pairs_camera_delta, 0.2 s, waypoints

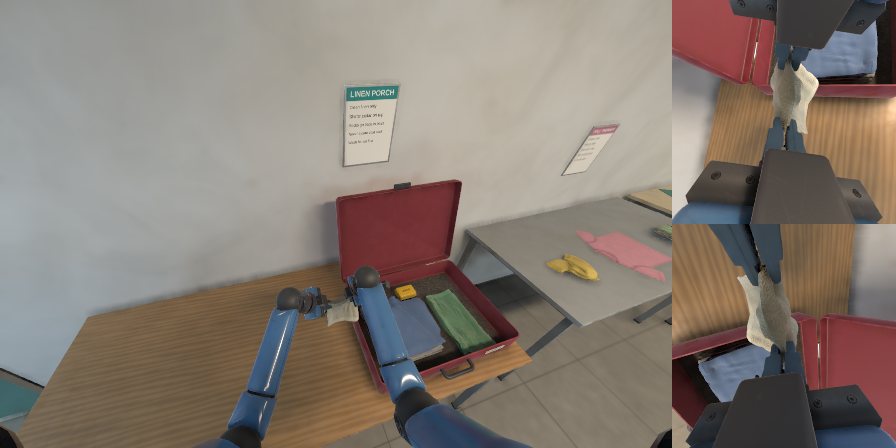R 64 276 848, -11 52 85, -29 -83 47, 8. L -34 298 824, 44 35 82, 22 85 -48, 8. Base. Head 0 38. Camera 996, 0 -79 -61

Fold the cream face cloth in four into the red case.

R: position x=+1 y=+0 z=+1 rotation rx=-0.1 ry=+0.1 rz=+0.3 grip=-3 | L: position x=+1 y=+0 z=+1 rotation rx=+0.0 ry=+0.1 rz=+0.3 grip=-3 | base forward=+20 left=-49 turn_left=-0.1 | head pan=-0.1 tilt=+0.0
